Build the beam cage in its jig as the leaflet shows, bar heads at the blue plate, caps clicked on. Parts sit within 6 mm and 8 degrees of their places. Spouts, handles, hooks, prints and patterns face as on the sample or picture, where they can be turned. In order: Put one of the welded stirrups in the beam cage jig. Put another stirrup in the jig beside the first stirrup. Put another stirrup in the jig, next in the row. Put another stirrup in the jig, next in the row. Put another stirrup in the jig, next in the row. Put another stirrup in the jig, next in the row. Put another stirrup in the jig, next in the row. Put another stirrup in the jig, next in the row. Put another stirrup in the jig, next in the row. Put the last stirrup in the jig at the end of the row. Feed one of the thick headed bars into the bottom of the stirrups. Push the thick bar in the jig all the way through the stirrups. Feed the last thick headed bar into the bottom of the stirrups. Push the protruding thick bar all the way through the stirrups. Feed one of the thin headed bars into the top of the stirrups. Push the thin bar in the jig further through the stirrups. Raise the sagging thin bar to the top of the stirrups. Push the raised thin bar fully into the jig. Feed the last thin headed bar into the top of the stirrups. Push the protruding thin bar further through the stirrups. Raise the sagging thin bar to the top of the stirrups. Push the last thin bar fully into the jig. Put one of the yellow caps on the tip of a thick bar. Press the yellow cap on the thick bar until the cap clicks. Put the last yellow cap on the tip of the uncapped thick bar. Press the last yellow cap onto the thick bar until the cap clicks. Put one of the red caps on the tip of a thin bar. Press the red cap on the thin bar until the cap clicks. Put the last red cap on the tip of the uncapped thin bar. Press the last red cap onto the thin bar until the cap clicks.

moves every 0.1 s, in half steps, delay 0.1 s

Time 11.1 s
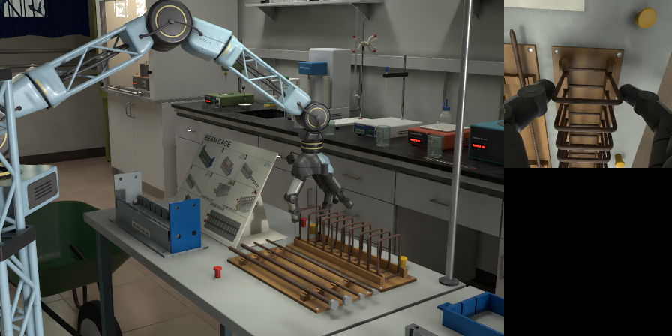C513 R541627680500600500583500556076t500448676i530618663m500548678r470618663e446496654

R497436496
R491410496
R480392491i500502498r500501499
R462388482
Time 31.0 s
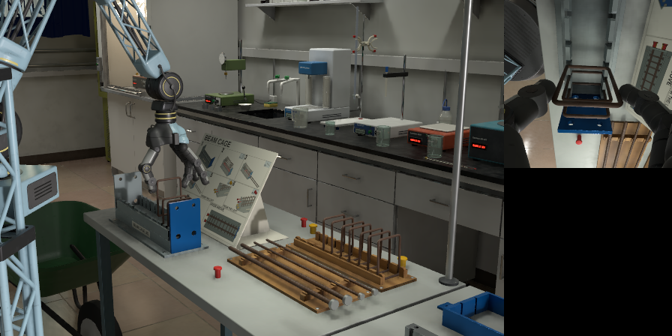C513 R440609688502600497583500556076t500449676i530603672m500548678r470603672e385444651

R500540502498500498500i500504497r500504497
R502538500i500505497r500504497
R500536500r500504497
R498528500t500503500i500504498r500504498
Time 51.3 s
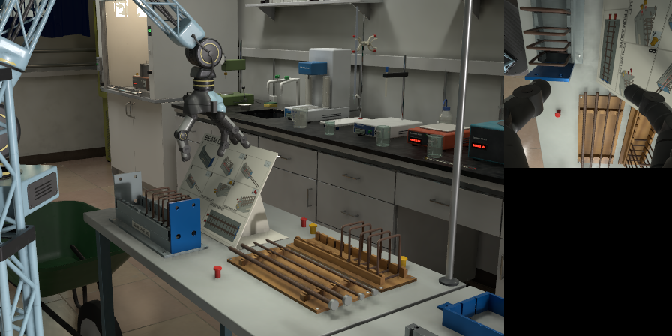C513 R472582684498600502583500555089t500443676i530624657m500555678r470624657e394443640

R613486449
R613496449500500498500
R613506449
R613516449
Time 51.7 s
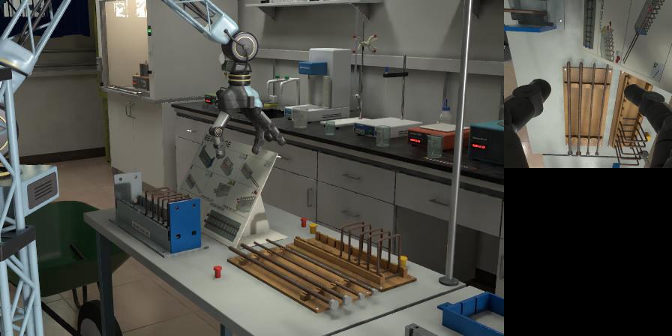C513 R494580674498600502583501555089t500443676i530624657m500555678r470624657e404447639

R613526451
R612536454
R609540452499500496500
R607544452
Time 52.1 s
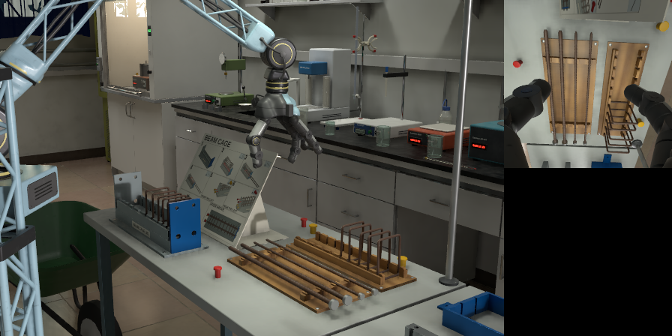C513 R518585664498600501583501555089t500443676i530624657m500555678r470624657e421459639

R606546455
R606550455
R604554455500500498500
R600560456
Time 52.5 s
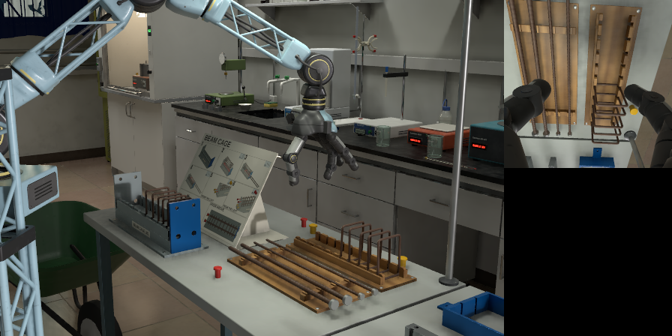C513 R542595654499600501583501556089t500443676i530624657m500555678r470624657e439475637

R594566459499500496500
R576574468
R553578478
R527574491
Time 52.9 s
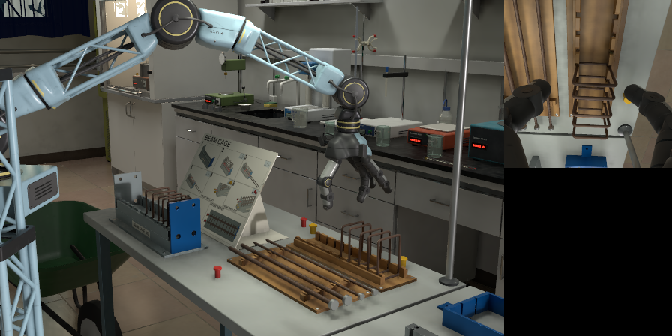C513 R563611644499600500583501555089t500443676i530624657m500555678r470624657e457502632

R510566498500500498500
R500554502
R500544500
R498524500
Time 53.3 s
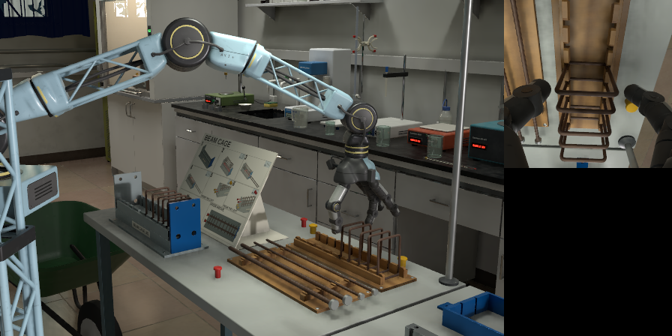C513 R565625643499600500583501556089t500443676i530624657m500555678r470624657e461509632

R498506502
R498498502
hold
Rt500502500m500498500
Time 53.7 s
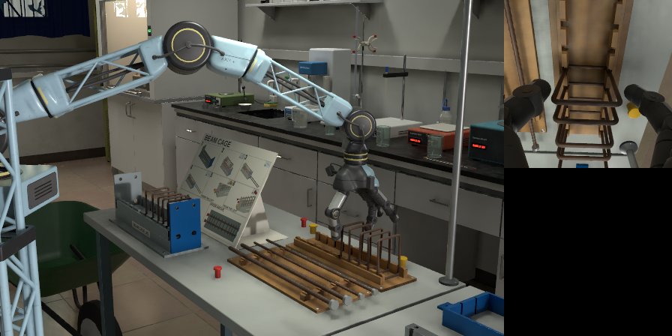C513 R565627643500600500583500556089t500443676i530624657m500555678r470624657e461510632

Rt500505500m500495500
Rt500509500m500492500
Rt500511500m500489500
Rt500501500m500499500
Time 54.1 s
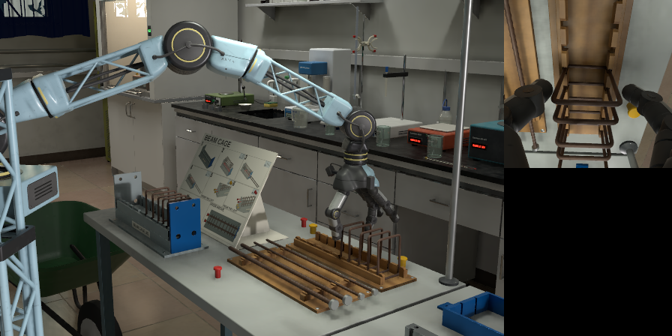C513 R565627643500600500583500556079t500448676i530624657m500550678r470624657e461509632

Rt500502500i500498502m500495500r500497502
R500496500t500503499i500493506m500493499r500493506
R500476500t500505499m500492499r500493506
R498450500i500492506r500492506
R488418500t500505500i500492506r500492506
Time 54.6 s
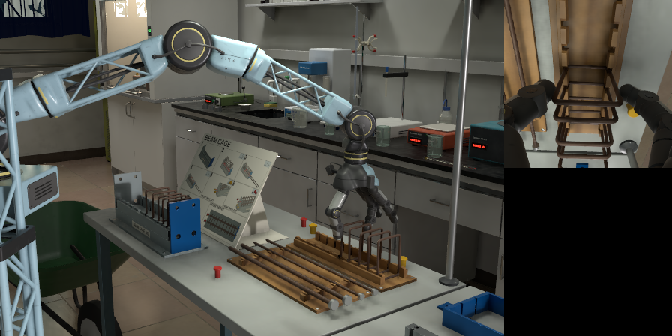C513 R566625643500600500583500556076t500449676i530619661m500548678r470619662e460509632

R476400502i500492506r500492506
R453394508i500492505r500492505
R431402514498500500500i500492505r500493504
R415410523e423394524
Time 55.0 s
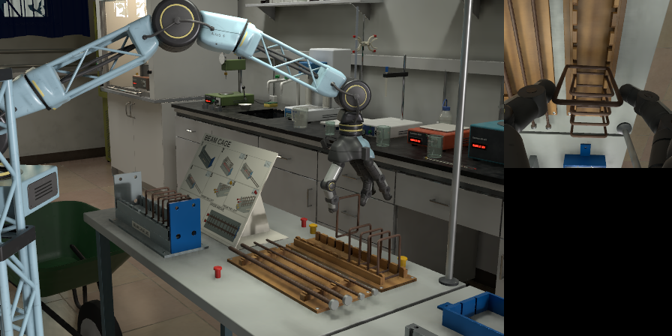C513 R560606644500600500583500555076t500449676i530610668m500548678r470610668e453493632

R404416531i500495503r500496502
R397426539
R392436546
R391444552
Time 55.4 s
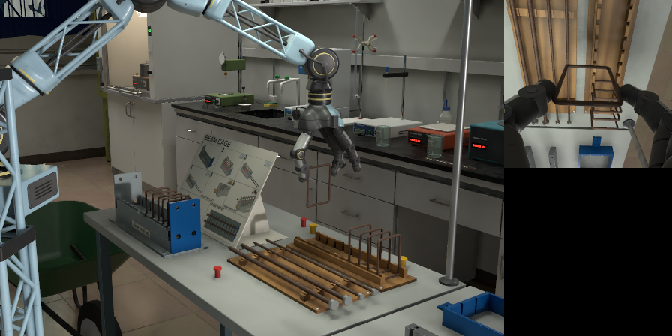C513 R538586651501600500583499555076t500449676i530604672m500548678r470604672e430465637

R389452559498500502500
R387460561
R387466563
R388472565
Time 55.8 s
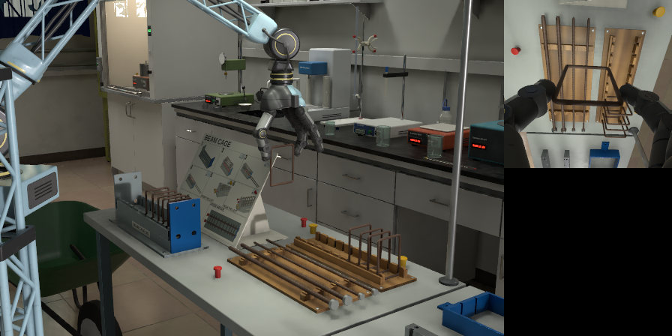C513 R514576664501600500583499556076t500449676i530603672m500548678r470603672e411451639

R388478567
R388484569498500500500
R388490569
R389494571
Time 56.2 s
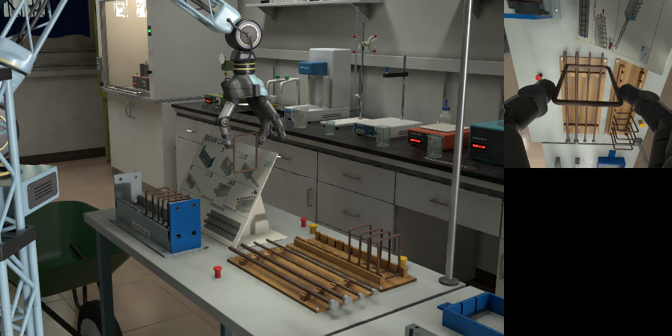C513 R492572676502600499583499555076t500449676i530603672m500548678r470603672e398444640

R391500570
R390506568
R388510569
R390516568
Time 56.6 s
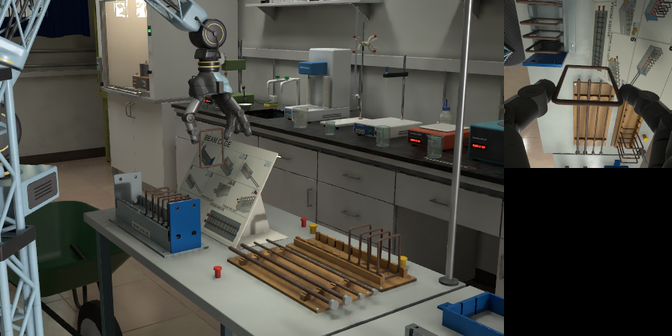C513 R465572693502600499583499555076t500449676i530603672m500548678r470603672e382439641

R390524568
R392534564
R392544558
R399560549498500500500
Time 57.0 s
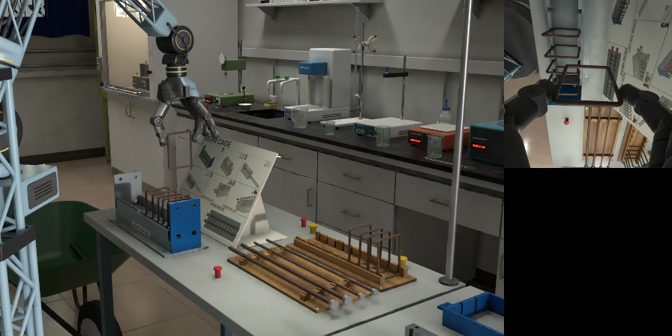C513 R444577706502600498583499555076t500449676i530603672m500548678r470603672e375438643

R409576539
R435590524
R461596509
R484578501
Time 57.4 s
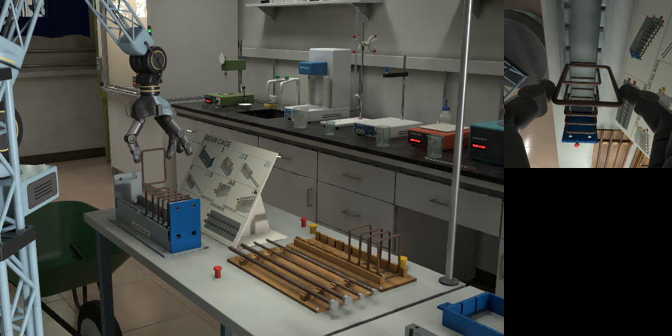C513 R425593714502600497583500555076t500449676i530603672m500548678r470603672e373441653

R494554501
R498526498
R500508498
hold
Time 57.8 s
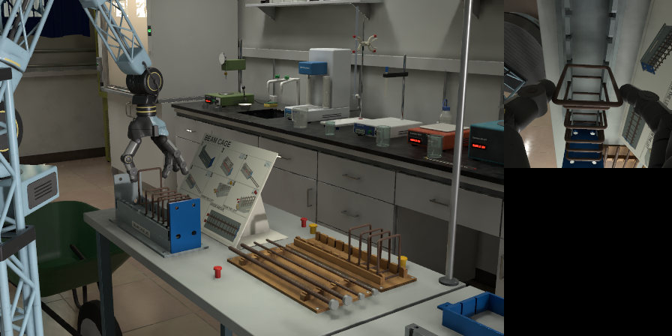C513 R423606714502600497583500555076t500449676i530603672m500548678r470603672e376446660

hold
hold
R500516500
R500534500500500498500
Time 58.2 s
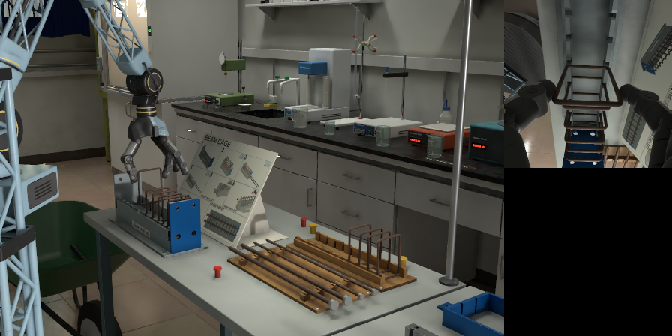C513 R423606714502600498583500555076t500449676i530603672m500548678r470603672e377446661

R500542500t500504500i500502499m500494500r500502499
R500540500i500503498m500495500r500503499
R500536500t500503500i500504497r500504498
R500532500i500505497r500504498
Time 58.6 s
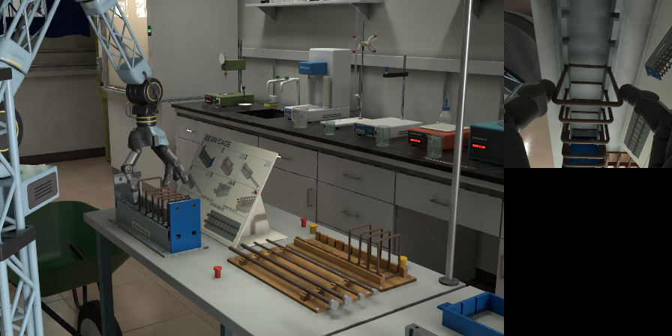C513 R423614714503600497583499555076t500449676i530604672m500549678r470605671e379449666

R500518500r500503498
Ri500504498r500503498
Rr500503498
Ri500502499m500495500
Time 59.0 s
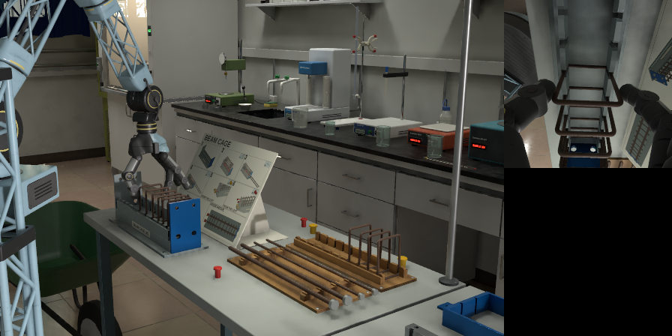C513 R423619714503600497583499555076t500449676i530610668m500549678r470609669e380452668

Rt500502500m500497500
R500500500t500501500i500499500m500499500r500499500
Rt500499500m500500499r500499501
Rm500501500
R500496500t500499500
R500478500t500498500m500501500
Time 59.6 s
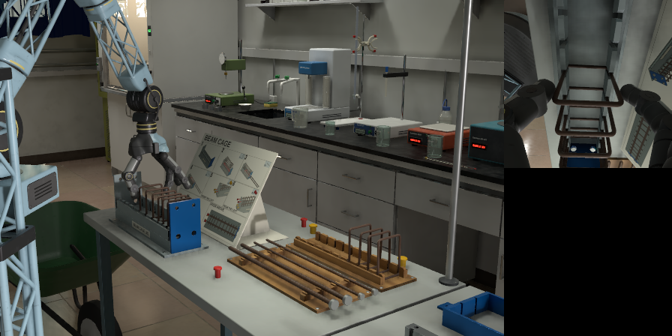C513 R423619714503600497583499555078t500448676i530610668m500550678r470610668e380452668

R502454500t500496500m500503500
R511426492t500494500i500505497m500505500r500504497
R528410485i500508494r500509493
R558412471t500497500i500510493r500511491
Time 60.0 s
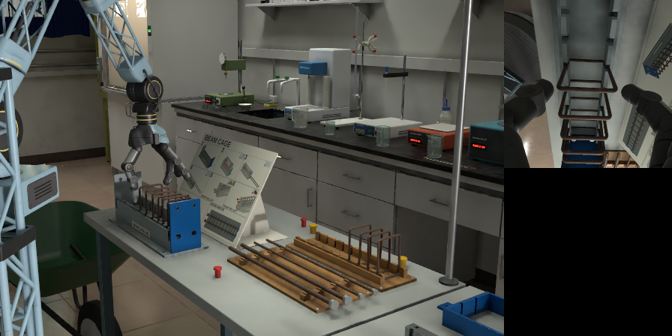C513 R424607714503600498583499555086t500444676i530612666m500554678r470611667e376445659

R582424459i500509493r500510492
R597438452r500507494
R602446447i500505496
R606454445500500502500r500502498
